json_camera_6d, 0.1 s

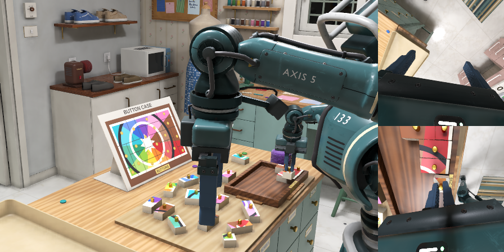R 373 155 1607, 1 93 37, 96 10 -28, 10. L 33 100 622, -2 96 30, -14 29 -95, 110. Base. Camera 1569, 2 -95 -30
{"right": {"position": [0.373, 0.155, 1.607], "rotation": [0.294, -0.354, 0.888, 0.956, 0.099, -0.277], "gripper": 0.010}, "left": {"position": [0.033, 0.100, 0.622], "rotation": [0.989, 0.064, -0.132, -0.145, 0.289, -0.946], "gripper": 0.110}, "base": [0.000, 0.000, 0.000]}

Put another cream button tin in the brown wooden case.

{"right": {"position": [0.372, 0.155, 1.607], "rotation": [0.289, -0.359, 0.887, 0.957, 0.099, -0.272], "gripper": 0.000}, "left": {"position": [0.033, 0.100, 0.622], "rotation": [0.989, 0.064, -0.132, -0.145, 0.289, -0.946], "gripper": 0.110}, "base": [0.000, 0.000, 0.000]}
